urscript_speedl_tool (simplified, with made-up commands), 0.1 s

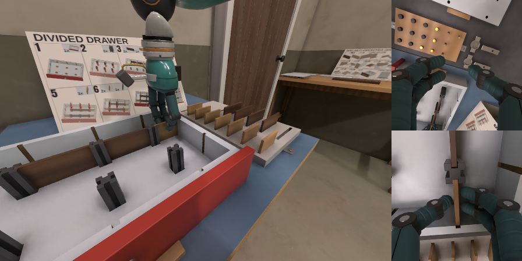R -76 152 300, -3 100 4, -63 -5 77, 10, tips 0 -14 145, 12 13 146, -12 13 146. L -460 -46 -29, 1 100 0, -81 0 58, 31, tips 0 25 145, 12 -23 147, -12 -23 147. Base. Head -30 30. Camera 189, 0 50 87, 100 0 0

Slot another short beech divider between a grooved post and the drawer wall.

right: speedl(in_tool([-0.014, 0.005, -0.098, 0.00, 0.00, 0.00]), a=5)
right: rq_move(230)
right: set_thumb([0.000, 0.000, 0.000])
right: set_index([0.000, 0.000, 0.000])
right: set_middle([0.000, 0.000, 0.000])
left: speedl(in_tool([0.000, 0.000, 0.000, 0.00, 0.00, 0.00]), a=5)
left: rq_move(192)
left: set_thumb([0.000, 0.000, 0.000])
left: set_index([0.000, 0.000, 0.000])
left: set_middle([0.000, 0.000, 0.000])
set_base([0.000, 0.000, 0.00])
set_head([0.00, 0.00])
